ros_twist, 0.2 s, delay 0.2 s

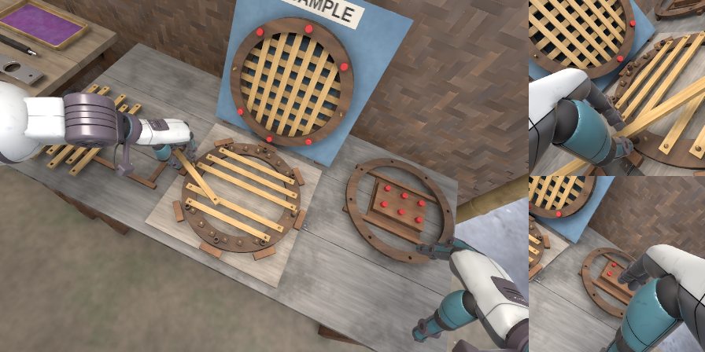R 554 -359 276, 0 0 -100, 100 0 0, 119, tips 21 -14 152, 30 130 154, 6 130 155. L 682 214 103, 6 -5 -100, -86 50 -8, 0, tips 29 -45 154, 31 -78 157, 7 -50 80. Base. Camera 386 -57 729, 48 7 -87, 37 -92 13

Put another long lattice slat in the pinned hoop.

right_twist: {linear: {x: 0.000, y: 0.000, z: 0.000}, angular: {x: 0.00, y: 0.00, z: 0.00}}
right_gripper: {position: 0.119}
right_thumb: {thumb_x: 0.000, thumb_y: 0.000, thumb_z: 0.000}
right_index: {index_x: 0.000, index_y: 0.000, index_z: 0.000}
right_middle: {middle_x: 0.000, middle_y: 0.000, middle_z: 0.000}
left_twist: {linear: {x: -0.007, y: -0.180, z: 0.004}, angular: {x: 0.03, y: 0.00, z: 0.68}}
left_gripper: {position: 0.000}
left_thumb: {thumb_x: 0.000, thumb_y: 0.000, thumb_z: 0.000}
left_index: {index_x: 0.000, index_y: 0.000, index_z: 0.000}
left_middle: {middle_x: 0.000, middle_y: 0.000, middle_z: 0.000}
cmd_vel: {linear: {x: 0.000, y: 0.000}, angular: {z: 0.00}}
